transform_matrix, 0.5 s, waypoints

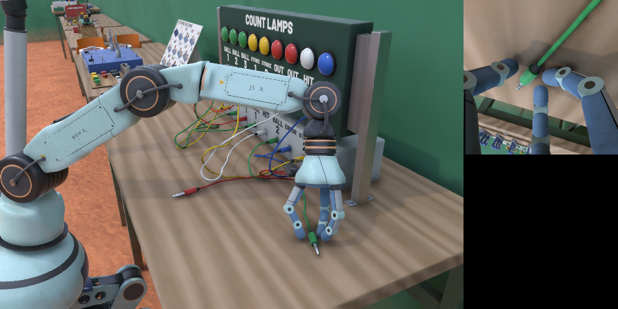R 496 -447 17, -21 -37 -91, 92 -38 -6, 25, tips 0 -36 147, 9 6 146, -13 8 146. Base. Camera 113 -923 473, 35 83 -43, 91 -41 -3
matrix: 0.326 0.922 -0.209 0.496 0.847 -0.383 -0.370 -0.447 -0.421 -0.057 -0.905 0.017; gripper: 0.025; thumb: 0.000 -0.036 0.147; index: 0.009 0.006 0.146; middle: -0.013 0.008 0.146
base: 0.000 0.000 0.000

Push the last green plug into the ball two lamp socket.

matrix: 0.325 0.922 -0.211 0.495 0.847 -0.383 -0.369 -0.449 -0.421 -0.059 -0.905 0.010; gripper: 0.010; thumb: 0.000 -0.026 0.147; index: 0.004 0.002 0.147; middle: -0.006 0.003 0.147
